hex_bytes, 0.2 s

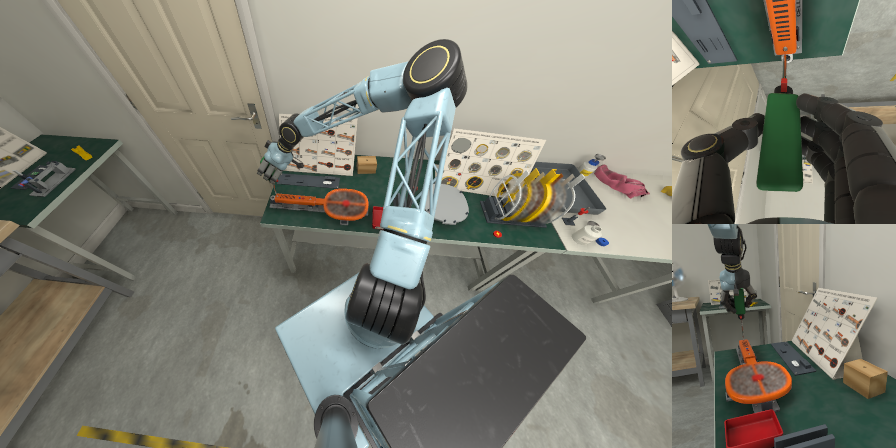R -293 686 760, -54 83 15, -27 0 -96, 36, tips 0 -32 175, 30 23 178, 0 27 178, -30 22 178. Camera 912, 0 82 57, 100 0 0

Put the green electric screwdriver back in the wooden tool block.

86377478C82E82586BDD2800800800800800800800800800800800800
